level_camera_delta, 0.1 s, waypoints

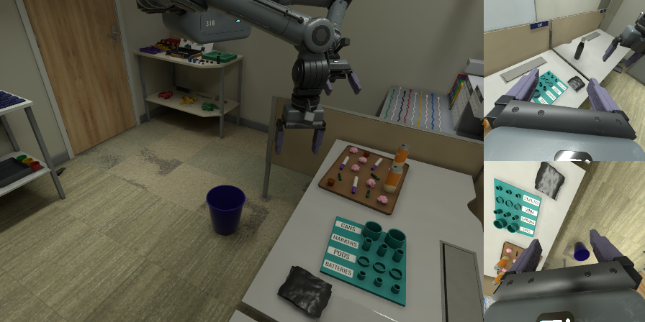R 168 403 675, 0 100 0, -99 0 -10, 94. L 351 319 928, 18 43 -89, -98 0 -20, 94. Base. Camera 1581, 2 56 83, 100 -4 0

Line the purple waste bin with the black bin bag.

R501500499500500500500 L500500498 B538421573
